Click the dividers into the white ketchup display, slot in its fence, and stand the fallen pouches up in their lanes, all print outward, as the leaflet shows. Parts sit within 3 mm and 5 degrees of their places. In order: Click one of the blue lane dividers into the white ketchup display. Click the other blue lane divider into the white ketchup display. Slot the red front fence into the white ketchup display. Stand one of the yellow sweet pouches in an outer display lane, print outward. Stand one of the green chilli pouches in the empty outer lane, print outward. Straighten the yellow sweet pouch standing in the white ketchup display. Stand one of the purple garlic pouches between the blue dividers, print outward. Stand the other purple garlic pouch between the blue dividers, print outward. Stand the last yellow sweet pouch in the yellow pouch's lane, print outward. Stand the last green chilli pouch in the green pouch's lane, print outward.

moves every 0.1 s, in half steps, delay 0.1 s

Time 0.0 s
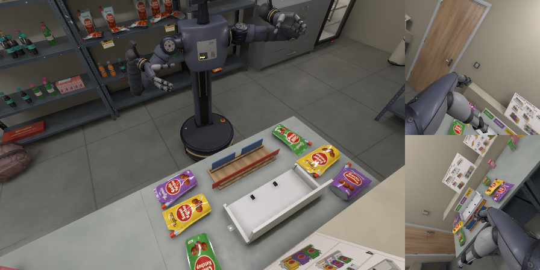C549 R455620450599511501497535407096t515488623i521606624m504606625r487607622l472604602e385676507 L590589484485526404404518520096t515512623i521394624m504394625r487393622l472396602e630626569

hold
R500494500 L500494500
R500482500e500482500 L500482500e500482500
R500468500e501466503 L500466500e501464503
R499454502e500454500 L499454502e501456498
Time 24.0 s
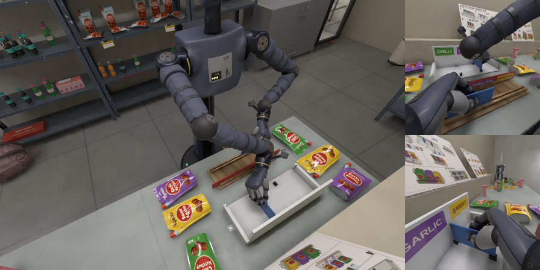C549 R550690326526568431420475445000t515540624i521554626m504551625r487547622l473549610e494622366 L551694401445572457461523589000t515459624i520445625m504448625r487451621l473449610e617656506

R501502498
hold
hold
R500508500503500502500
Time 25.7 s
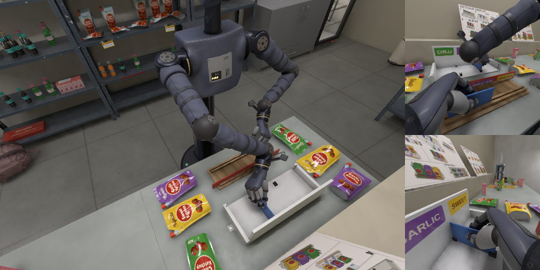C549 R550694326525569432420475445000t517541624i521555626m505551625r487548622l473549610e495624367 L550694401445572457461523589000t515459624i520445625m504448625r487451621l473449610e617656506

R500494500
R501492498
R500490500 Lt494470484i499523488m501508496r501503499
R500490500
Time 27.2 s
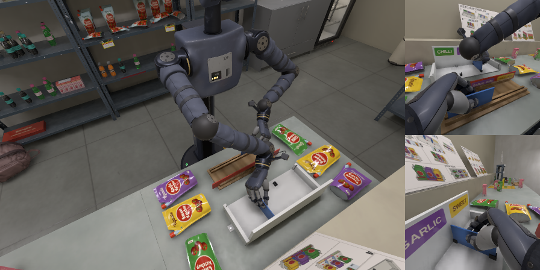C549 R550692326525570433420475445004t516537624i521558626m504554625r487550622l473552610e494622366 L551694401445572457461523589000t515459624i522445625m504448625r488451621l473449610e617656506

Ri500512500m500513500r500520501l500518500
Rm500511500r500511499
Rl500505499
hold
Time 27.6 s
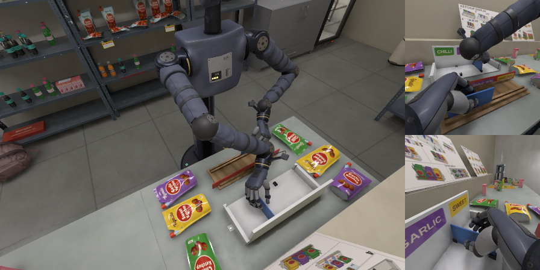C549 R550692326525570433421475445031t515523624i521571625m504569625r487572622l473572610e494622366 L551694401445572457461523589000t515459624i522445625m504448625r488451621l473449610e617656506

hold
hold
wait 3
R500490500
R500472500 Lt495469484r501504498
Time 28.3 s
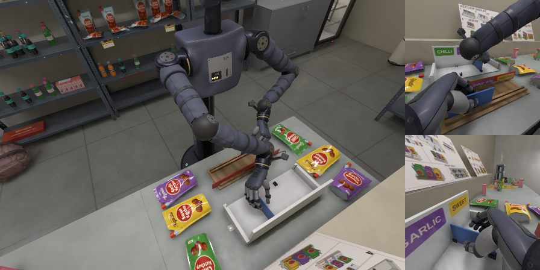C549 R550692326525570433421475445035t515522624i521571626m504572625r487572622l472574609e494622366 L551694401445572457461523589000t515459624i522445625m504448625r488451621l473449610e617656506

R497456501501504498500
R495450504502510497500 L500498500
R489458510502526489500 L500490500
R479476517504550483500 L500476500
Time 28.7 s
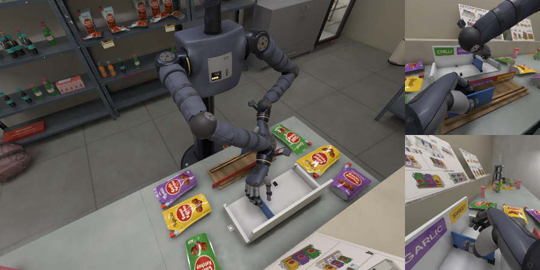C549 R550684326523570433418477447035t515522624i521571626m504572625r487572622l472574609e493617365 L551694401445572457461523589000t515459624i522445625m504448625r488451621l473449610e617656506

R473492523507564478500e520516513 L502464497500498500500
R471502522508568477500e526506515 L504456491499494502500
R471506519508570477500e525498514 L508456477497486501500
R472506517508572477500e527488513 L514458464497474501500
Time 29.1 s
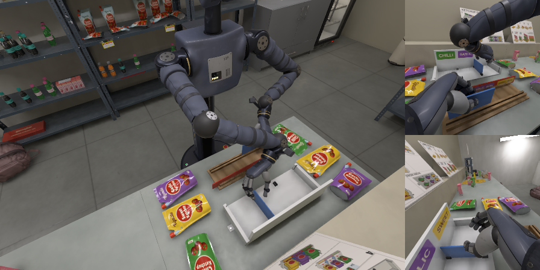C549 R543681330504571430401492486035t515522624i521572626m504572625r487572622l472574609e496618367 L551687400446571456459523588000t515460624i522446625m504448625r488450622l473449610e619655505

R472506517507572478500e520490510 L518464454498468503500
R474506519506572480500e507502507 L519472453498464503500
R474508519508572481500e501504503 L520480451497464501500
R473508516508570481500e499492497 L518486450499464502500
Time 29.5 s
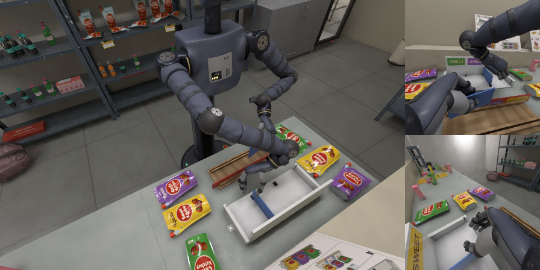C549 R537682335480576438408508539035t515522624i521572626m504572625r487572622l472574609e500617369 L555679391456570444440524576000t515460624i522446625m504448625r488450622l473449610e613662498

R474506514508570481500e487496491 L518490450500462500500
R474506514508572484500e478508490 L519496453500462500500
R472506513510572485500 L518500454500464500500
R473506511510572485500 L516502453500464500500e443530444
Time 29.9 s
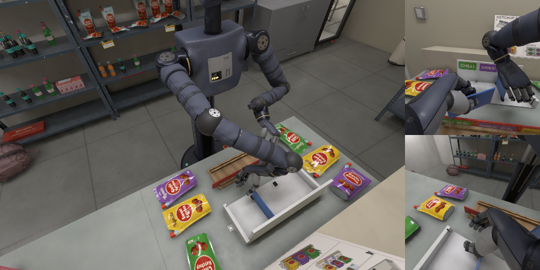C549 R530684339462583459443515581035t515522624i521572626m504572625r487572622l472574609e498618368 L561677380472569433421524557000t515460624i522446625m504448625r488450622l473449610e602672488

R475506510509572487500 L515504455502462501500e444526439
R475504510510572488500 L515504455502462501500
R475504510512574489500 L515506455500464500500
R476504508512574489500 L514508457500464500500
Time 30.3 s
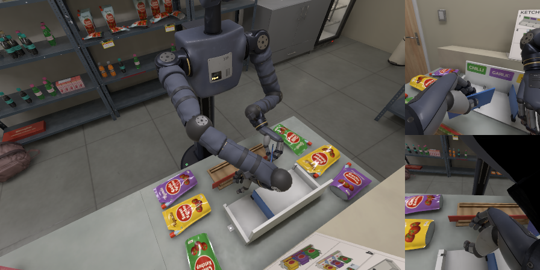C549 R525686343456589488496511599035t515522624i521572626m504572625r487572622l472574609e487621363 L565677370491570429409522534000t515460624i522446625m504448625r488450622l473449610e590677475

R476504508512572489500 L514508457500462500500t496469483
R474502507511572490500 L514508457500462500500e446496436
R474502507511572490500 L515510455500464500500
R474502507511574490500 L515512455500464500500
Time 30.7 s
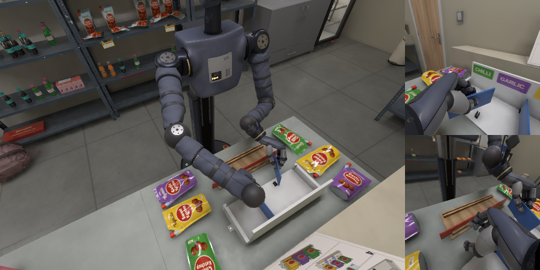C549 R520687345465592518549501587035t515522624i521572626m504572625r487572622l472574609e467624358 L569679360511570429403522507000t515460624i522446625m504448625r488450622l473449610e577678462

R473502509513574492500 L514514457500464500500e456478433
R472502510514572490500 L514514457500464500500e469466427
R475500510513572492500 L515518455500464500500e474458426
R475500510513574492500 L517524456502466501500e474454426
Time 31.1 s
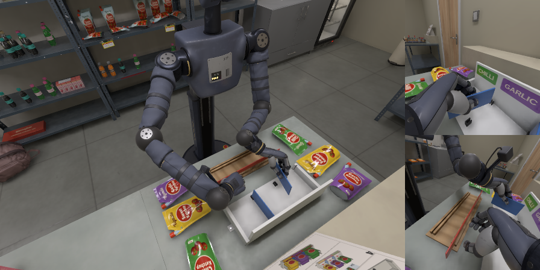C549 R515687348488591540587490548035t515522624i521572626m504572625r487572622l472574609e441628360 L573683350529570435404522481000t515460624i522446625m504448625r488450622l473449610e568674448

R473500511512574493500 L513524465502474501500e479458441
R472498513513574494500 L508516477502484501500e486468460
R474496514512574496500 L505510489500490500500t497469484e494478477
R473496516512574496500 Le503488488
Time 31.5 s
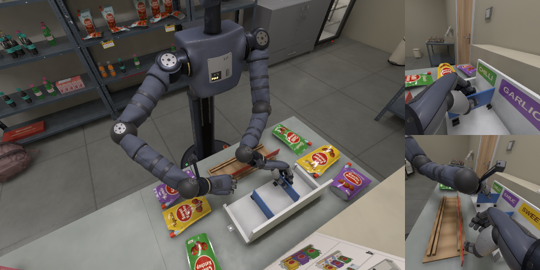C549 R511686350517586547598484494035t515522624i521572626m504572625r487572622l472574609e417627369 L577687343542570442410522462000t515460624i522446625m504448625r488450622l473449610e564665435

R475496512511564498500 L503502499
R482496510510548499500
R487496506506538502500 L501500498502500501500
R487498506506536502500 L500500500e508496495
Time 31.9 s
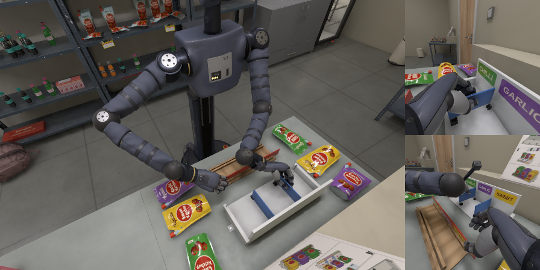C549 R506685352540582541584485448035t515522624i521572626m504572625r487572622l472574609e401621378 L577688342543570443411522460000t515460624i522446625m504448625r488450622l473449610e564663433

R491496506506530502500e490456501 Le509496497
R497496508506520502500e507444483
R496496502503514502500e510442480
R492500502505512503500
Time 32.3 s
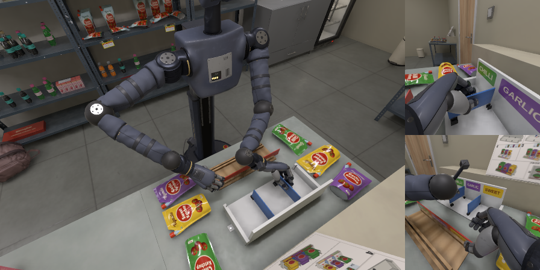C549 R505684353547581535571488431035t515522624i521572626m504572625r487572622l472574609e399612378 L577688342543570443411522460000t515460624i522446625m504448625r488450622l473449610e565663433

R492500502505512503500
R492498502503512502500
R493496500503512502500
R493498503502512504500e509476494
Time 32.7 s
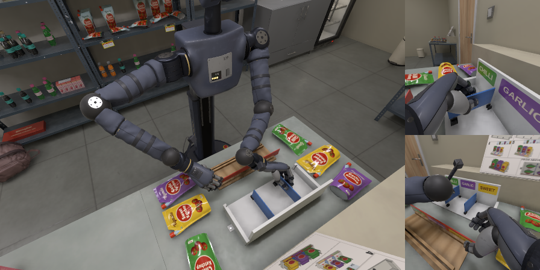C549 R503684353549581533564491424035t515522624i521572626m504572625r487572622l472574609e402602375 L577688342543570443411522460000t515460624i522446625m504448625r488450622l473449610e565662433

R493500500502512504500e499490502
R492500502502514504500e493502507
R491498503504514505500e489500510
R490500505507516507500e490496508 Lt498469484r501506497
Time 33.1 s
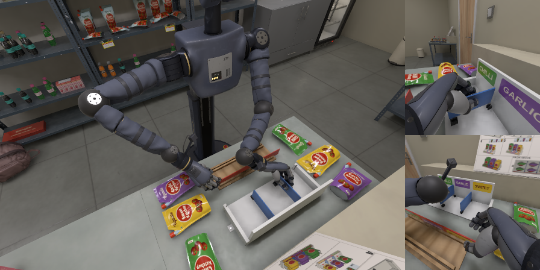C549 R502683353551581529557494418035t515522624i521572626m504572625r487572622l472574609e401599376 L577688342543570443411522460000t515460624i522446625m504448625r488450622l473449610e565663433

R491500503507514507500e494496506
R494500501505508503500
hold
hold
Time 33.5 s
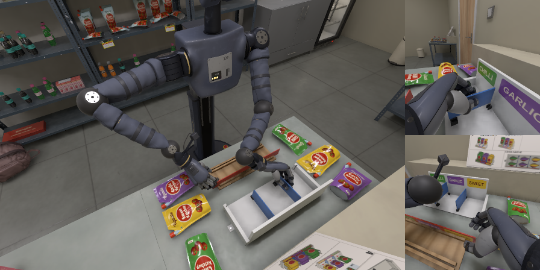C549 R500683354550582528549500413035t515522624i521572626m504572625r487572622l472574609e400599377 L577688342543570443411522460000t515460624i522446625m504448625r488450622l473449610e565662433

L506500499496498509500e513498499
L508502498494498520500e525496498
L507502497495498516500
L502504497498500506500e512492496
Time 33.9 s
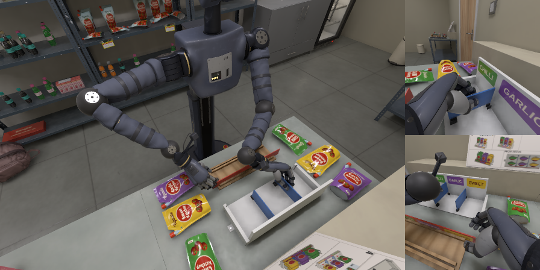C549 R500683353550582528549500413035t515522624i521572626m504572625r487572622l472574609e400599377 L578688342537572442410513459000t515460624i522446625m504448625r488450622l473449610e568662432

L501504498e512490493
L501502498e510490495
L501502498e508492495
Le508494495
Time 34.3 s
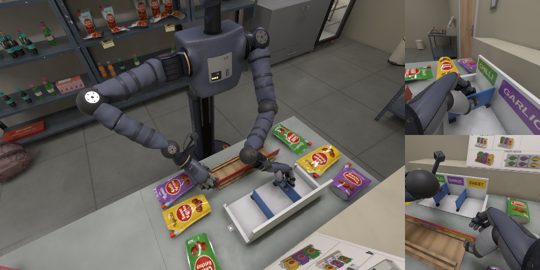C549 R500683354550582528549500413035t515522624i521572626m504572625r487572622l472574609e400599377 L578689341537572441410512459000t515460624i522446625m504448625r488450622l473449610e570660431

hold
Le508494495
L500500500
hold
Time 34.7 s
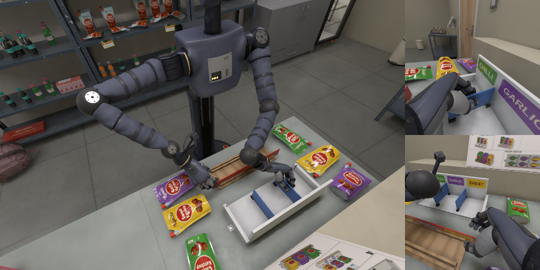C549 R500683354550582528549500413035t515522624i521572626m504572625r487572622l472574609e400599377 L578689341537572441410512459000t515460624i522446625m504448625r488450622l473449610e572659431

hold
hold
L500500500501500503500
L500502500e509494497
L501504498499500502500e512490493
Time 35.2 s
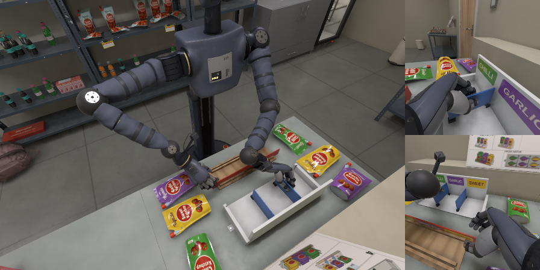C549 R500683354550582528549500413035t515522624i521572626m504572625r487572622l472574609e400599377 L578690341536573442410512459000t515460624i522446625m504448625r488450622l473449610e572659430

L502504497e509490494
L501504498e508492495
L500506500e507494497
L500506500e505494496
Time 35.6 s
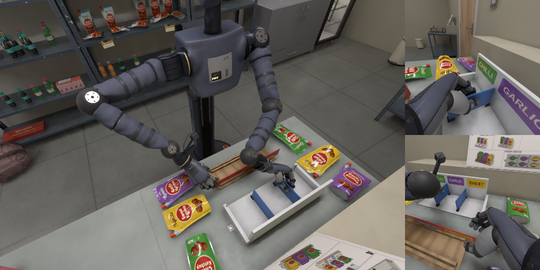C549 R500683354550582528549500413035t515522624i521572626m504572625r487572622l472574609e400599377 L578691341535573441410511459000t515460624i522446625m504448625r488451621l473449610e574657429

L500508500502500501500e505494496
hold
hold
L502500501
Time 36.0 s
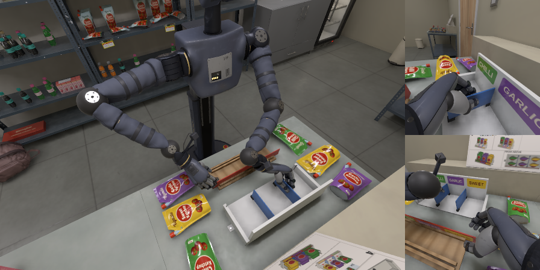C549 R500683354550582528549500413035t515522624i521572626m504572625r487572622l472574609e400599377 L578691341535573441410511459000t516460624i522446625m504448625r488451621l473449610e575656428

L501494503e509492497
L499488504e514488497
L496486507498500499500e514490497
Le509492497
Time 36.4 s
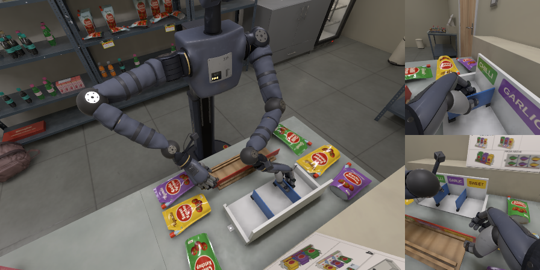C549 R500683353550582529549500413035t515522624i521572626m504572625r487572622l472574609e400599377 L578690341535573442409511459000t516460624i522446625m504448625r488451621l473449610e577654428

L500500500
L502502497e503490495
L501504498e506488494
L501502498e506488494
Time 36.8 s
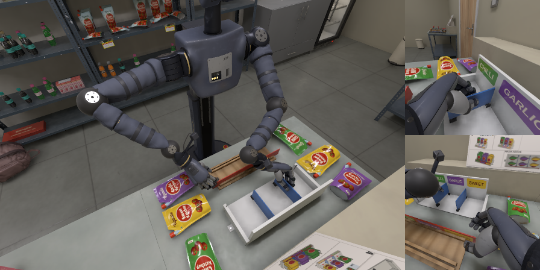C549 R500683354550582528549500413035t515522624i521572626m504572625r487572622l472574609e400599377 L578689341536573441410511459000t516460624i522446625m504448625r488451621l473449610e578653427

Le506492494
hold
Le505492496
hold
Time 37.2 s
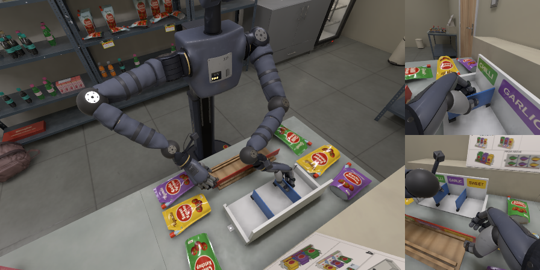C549 R500683354550582528549500413035t515522624i521572626m504572625r487572622l472574609e400599377 L578689341536573441410511459000t516460624i522446625m504448625r488451621l473449610e579651426

hold
hold
hold
L503502499499502502500
L503504499498502503500e510494499
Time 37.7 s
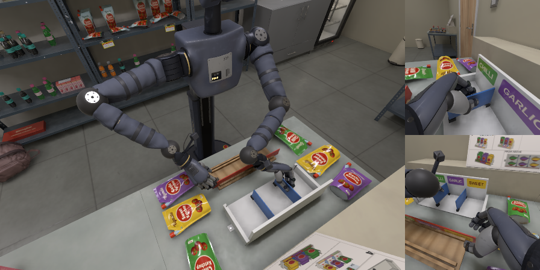C549 R500683354550582528549500413035t515522624i521572626m504572625r487572622l472574609e400599377 L578689341536573441410511459000t516460624i522446625m504448625r488451621l473449610e580650425

L503506499e508488495
L501504498e504490493
L499504497e501496496
L500504500e498500499
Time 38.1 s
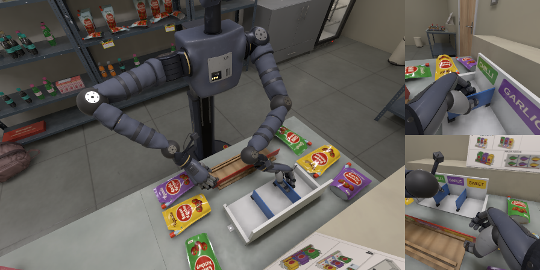C549 R500683354550582528549500413035t515522624i521572626m504572625r487572622l472574609e400599377 L579690341534573440409509459000t516460624i522446625m504448625r488451621l473449610e581648425

L500506500
L501508498
L500508500
hold
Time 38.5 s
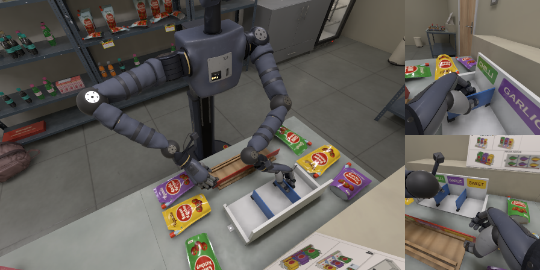C549 R500683354550582528549500413035t515522624i521572626m504572625r487572622l472574609e400599377 L579691341534572440409509459000t516460624i522446625m504448625r488451621l473449610e581648425

hold
L500502500
L499494502i497523488r501506497
L497488505
L497486508498500499500
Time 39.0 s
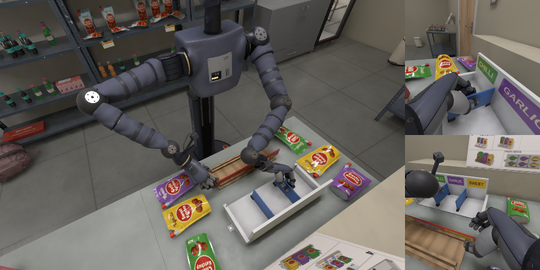C549 R500683354550582528549500413035t515522624i521572626m504572625r487572622l472574609e400599377 L578690341534573440409509460000t516460624i522446625m504448625r488451621l473449610e581648425

hold
L500502500
L502506497
hold
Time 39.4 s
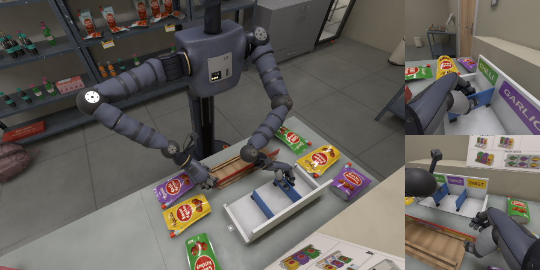C549 R500683354550582528549500413035t515522624i521572626m504572625r487572622l472574609e400599377 L578689342534572440409509459000t516460624i521446625m504448625r488451621l473449610e582648425

L501502498
hold
hold
hold
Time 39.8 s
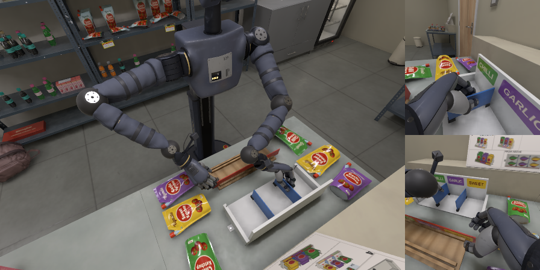C549 R500683354550582528549500413035t515522624i521572626m504572625r487572622l472574609e400599377 L578690341534572440409509459000t516460624i521446625m504448625r488451621l473449610e582648425

hold
L498500499499500502500
L499502497496502502500
hold
L501504498
L501506498
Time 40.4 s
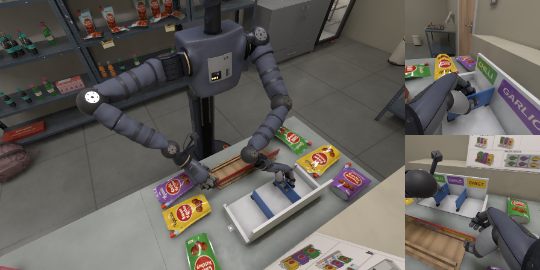C549 R500683354550582528549500413035t515522624i521572626m504572625r487572622l472574609e400599377 L578690341533572438409508460000t516460624i521446625m504448625r488451621l473449610e582649426

L500506500
L500506500
L500508500
L500508500502500501500
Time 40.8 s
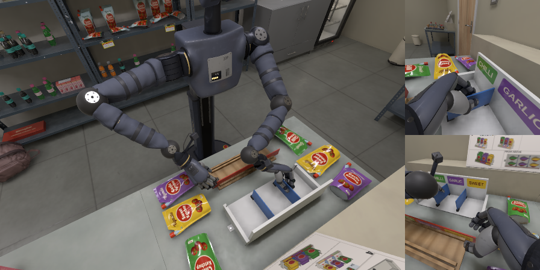C549 R500683354550582528549500413035t515522624i521572626m504572625r487572622l472574609e400599377 L578691341533571438409508460000t516460624i521446625m504448625r488451621l473449610e581649426

hold
hold
L500500500
L501494503500500500500
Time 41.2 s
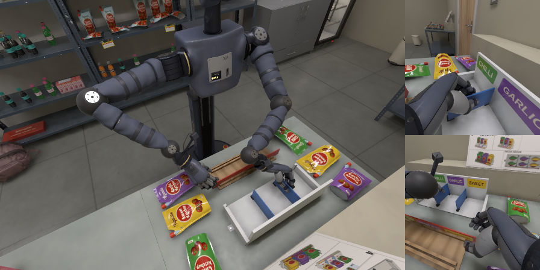C549 R500683354550582528549500413035t515522624i521572626m504572625r487572622l472574609e400599377 L578691341533572438409508460000t516460624i521446625m504448625r488451621l473449610e581649426

L499488504
L497486508498500499500
hold
L500500500
